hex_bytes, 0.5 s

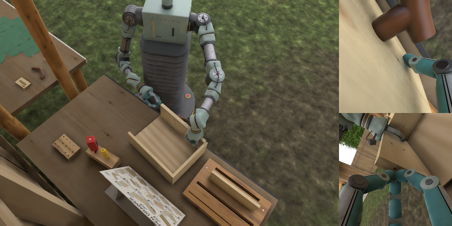R -44 1263 830, 70 9 -71, -6 100 6, 1, tips 0 -8 145, 7 4 146, -7 4 146. L 169 1320 607, 0 100 0, 71 0 71, 10, tips 0 20 145, 4 -9 141, -5 -9 140. Base. Camera 2141, 2 86 52, 100 -2 0

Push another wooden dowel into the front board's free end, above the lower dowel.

80A7EB876800800800FFF8007F48088097F17F48008008008047FD7FE800800800B20800800800800800800800800800800800800
